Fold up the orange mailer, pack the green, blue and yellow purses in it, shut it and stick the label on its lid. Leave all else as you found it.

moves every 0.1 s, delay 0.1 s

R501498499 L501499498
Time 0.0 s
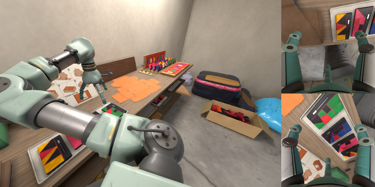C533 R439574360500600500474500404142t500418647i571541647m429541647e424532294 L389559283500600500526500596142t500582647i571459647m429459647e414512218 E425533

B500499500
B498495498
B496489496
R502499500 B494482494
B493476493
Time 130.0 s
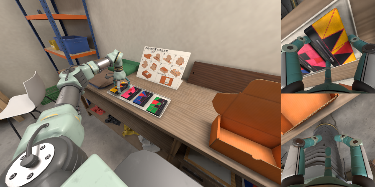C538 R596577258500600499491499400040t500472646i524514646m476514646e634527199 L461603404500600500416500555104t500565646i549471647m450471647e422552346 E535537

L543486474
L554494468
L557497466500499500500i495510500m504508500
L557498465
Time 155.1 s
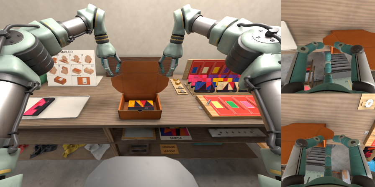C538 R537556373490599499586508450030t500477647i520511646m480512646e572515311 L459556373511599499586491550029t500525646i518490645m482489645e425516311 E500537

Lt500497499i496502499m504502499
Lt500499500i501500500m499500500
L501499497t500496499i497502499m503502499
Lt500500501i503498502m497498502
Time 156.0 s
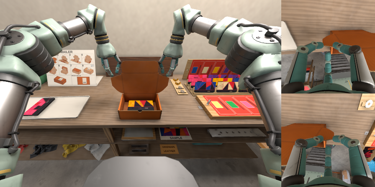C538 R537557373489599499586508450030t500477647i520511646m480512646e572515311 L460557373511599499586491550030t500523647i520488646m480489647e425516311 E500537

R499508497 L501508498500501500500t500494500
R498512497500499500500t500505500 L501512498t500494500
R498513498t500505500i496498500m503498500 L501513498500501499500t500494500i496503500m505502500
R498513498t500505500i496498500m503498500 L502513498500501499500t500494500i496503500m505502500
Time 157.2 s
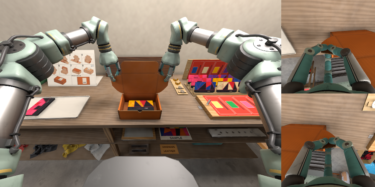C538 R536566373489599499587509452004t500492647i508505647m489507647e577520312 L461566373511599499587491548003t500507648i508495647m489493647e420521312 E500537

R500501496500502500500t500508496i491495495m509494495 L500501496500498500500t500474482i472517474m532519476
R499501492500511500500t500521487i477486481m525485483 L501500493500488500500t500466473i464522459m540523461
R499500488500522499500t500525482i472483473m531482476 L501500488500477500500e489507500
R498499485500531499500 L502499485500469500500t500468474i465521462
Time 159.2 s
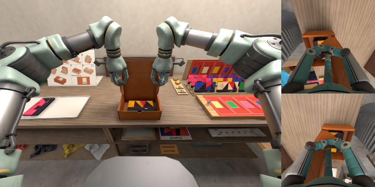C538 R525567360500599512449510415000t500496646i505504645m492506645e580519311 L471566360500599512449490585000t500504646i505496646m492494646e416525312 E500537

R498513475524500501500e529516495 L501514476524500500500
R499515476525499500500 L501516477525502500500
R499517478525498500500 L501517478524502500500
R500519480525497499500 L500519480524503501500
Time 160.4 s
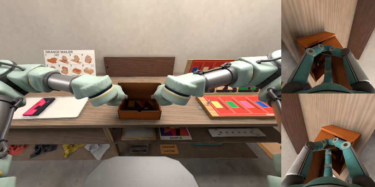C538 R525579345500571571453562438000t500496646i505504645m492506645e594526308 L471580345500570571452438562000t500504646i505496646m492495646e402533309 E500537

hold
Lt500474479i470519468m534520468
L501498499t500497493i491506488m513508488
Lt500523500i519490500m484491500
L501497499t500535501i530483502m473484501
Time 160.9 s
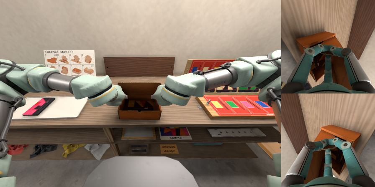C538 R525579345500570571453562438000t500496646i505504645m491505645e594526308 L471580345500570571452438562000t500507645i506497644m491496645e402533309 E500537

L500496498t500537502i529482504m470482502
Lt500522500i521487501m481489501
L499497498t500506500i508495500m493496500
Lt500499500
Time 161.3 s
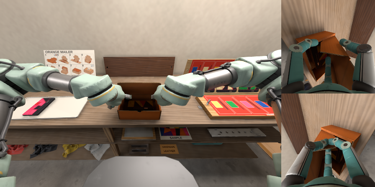C538 R525579345500571571453562438000t500496646i505504645m492505645e594526308 L471579345500570571453437562068t500544646i535480647m464479646e402532308 E500537

L499497499i499500500
L499496497500502500500t500498500m501500500
L498488489500510500500t500499500
L494479481500520500500
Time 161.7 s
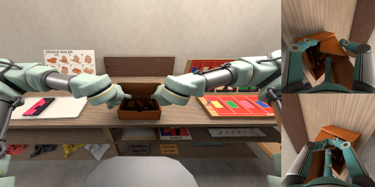C538 R525579345500571571453562438000t500496646i505504645m492505645e594526308 L471579345501570571454437563067t500541646i536479647m464479646e401532308 E500537

L479477481500530500500
L462479486500537500500
L449484493500541500500
L446485500499541498500
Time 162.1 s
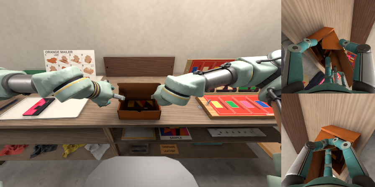C538 R525579345500571571453562438000t500496646i505504645m492505645e594526308 L464572339523571566477438575067t500541646i536479647m464479646e385536298 E500537

R499500500500500500500 L459488520495535491500
L474491542490527484500
R502500500 L487495559485520479500
L493498564483516478500
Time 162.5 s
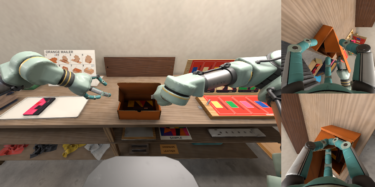C537 R525579346500570571453563438000t500496646i505504645m492506645e595526309 L453569347553571547501444583067t500541646i536479647m464479646e368547279 E500537

L500501562484515479500
Rt500530476 L508504558486516481500
L524511549491517483500
L540517540496517485500
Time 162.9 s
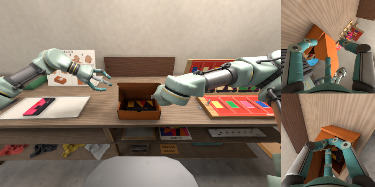C538 R525579345500571571453562438000t500496646i505504645m492506645e595526308 L453570366575563522506460592067t500541646i536479647m464479646e376552291 E500537

L552522532500517487500
L557523528502517488500
L560522520502514491500
L562520511502510494500
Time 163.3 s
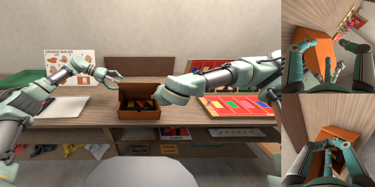C538 R525579345499571571453562438000t500496646i505504645m492506645e594526308 L469576377586551505518460590067t500541646i536479647m464479646e393559306 E500537

L564517501
L564514494501502498500
L549514488501500499500
L529514483501500499500
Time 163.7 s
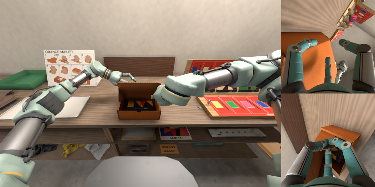C538 R525579345499570571453562438000t500496646i505504645m492506645e594526308 L490582378588547500523458588067t500541646i536479647m464479646e407564314 E500537

L511510485502500500500
L502506489
hold
hold
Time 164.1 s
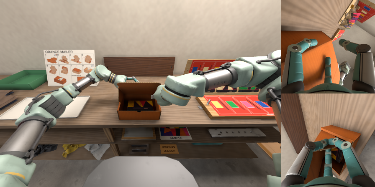C538 R525579345499570571453562438000t500496646i505504645m492506645e594526308 L494586373588547500522457587067t500541646i536479647m464479646e407568313 E500537

hold
Rt500527480i469481470m532481471
R501499499t500512493i485491490m515491491 L500499499501501500500m501500500
Rt500499500i501500500m500500501 L501499498502501500500
R501498499t500498500i501501500m499501500
R501498499t500498499i502502499m498501499
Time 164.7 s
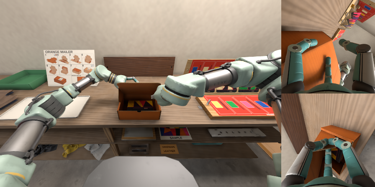C538 R525579345499571571453562437000t500495646i506504646m491506646e594526308 L494586373588547500523456587066t500541646i535479647m464480646e406568313 E500537

Rt500497499i502502499m498502499
R500497499t500493500i504502500m496502500 Lm501499501
R500497498t500491501i504502501m495502501
R500497498t500494501m497501501 L500499498501500500500
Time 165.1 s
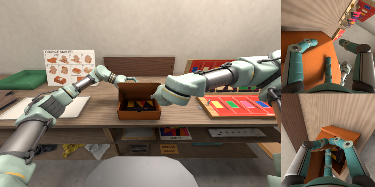C538 R525579345500571571453562437008t500490646i509506645m487508646e594526308 L494586373588547500523456586066t500541646i535479647m464481646e406568313 E500537

R501496496500498500500t500498501i502501501m501499501 Lm501498500
R502488488500490500500
R507479480500480500500i501500500
R522476481500470500500i501500500 Lm502497499
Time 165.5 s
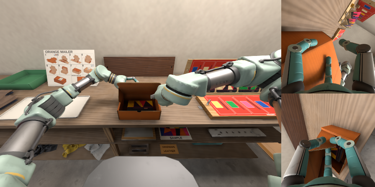C538 R525578344498571571455562436015t500485647i512507647m486508647e596526307 L494586373589546500523455586066t500541646i535479647m464481647e406568313 E500537

R538479487500463500500
R551483493499459500500 Lm502496500
R553485496500459501500e577536422 Lm501496500
R539487498501470502500e549522441
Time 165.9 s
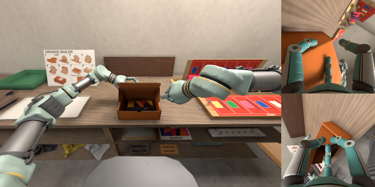C538 R534572339473572564482562424014t500485647i513507647m487508647e619533291 L494586373588547500523455586065t500541646i535479647m465481646e406568313 E500537

hold
Lm500497500
R499498499
hold
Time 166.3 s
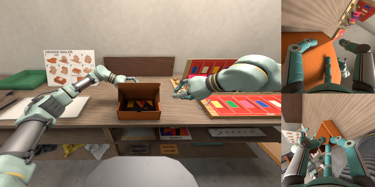C538 R543568339456570556501562422014t500485647i513507647m487508647e631538276 L494586373588547500523455586066t500541646i535479647m465479646e405568313 E500537

hold
R498491487495511505500t500506500i496497500m505497500
R496483477490522511500
R494476468487532515500t500506500i496497500m505497500
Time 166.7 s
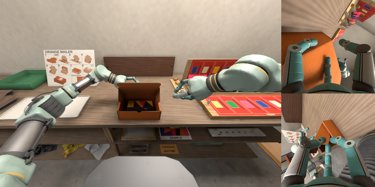C538 R543568338456571556499562421013t500486647i512507647m487507647e632538276 L494586373588547500523455586066t500541646i535479647m464479646e406568313 E500537

R494474466485536517500t500506500i495497500m506497500
R494474465485537517500t500505500i495498500m506497500
R494474466485536517500i495498499m505497499
R491474469486535516500t500506497i494497497m507495496 Lm501499501
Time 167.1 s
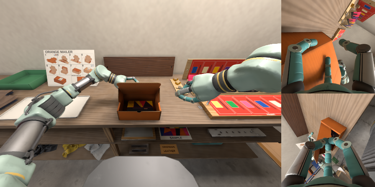C538 R542561328465573559459545421000t500493648i508504648m493505648e629531277 L494586373588547500523455586066t500541646i535479647m465479646e406568313 E500537

R485474475488532514500t500506497m506496496e474463515
R471474490493527508500m506496496e457454527
R456473505499521502500t500506497i494496497m507495496e439447536
R444473517503516497500e423445539
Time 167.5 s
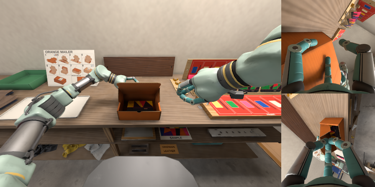C538 R538553320475576560426526437000t500494648i507504647m494504648e621520281 L494586373588547500523455586066t500541646i535479647m465479647e406568313 E500537

R438474521504514495500
R437478521504512494500 Lm500499499
R437483518504510495500t500505497m506496496
R436493516
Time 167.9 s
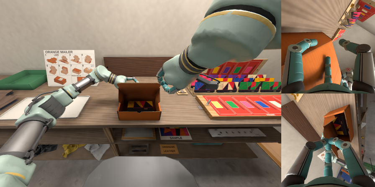C538 R520545326489575565418530452000t500494648i507504648m494504648e596502293 L494587373589547500523455586066t500541646i535479647m465479647e406569313 E500537

R439502513
R456505508501501500500
R476504503i494497497
Lm499499500
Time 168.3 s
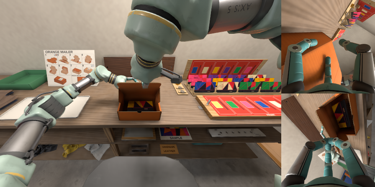C538 R501544331495574567416534457000t500493647i507504647m494504648e573497299 L494586373589547500523455586066t500541646i535479647m465480646e406569313 E500537

L502498498
hold
hold
Rm506497497
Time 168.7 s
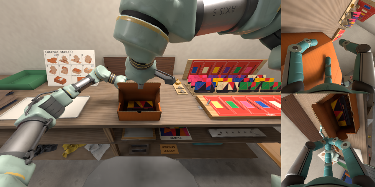C538 R498545331495573568416534457000t500493647i507504647m494504648e570497299 L494586373588547500523455586066t500541646i535479647m465480646e406569313 E500537

hold
R502498499
hold
Rt500504498i495497497
Lm499498501
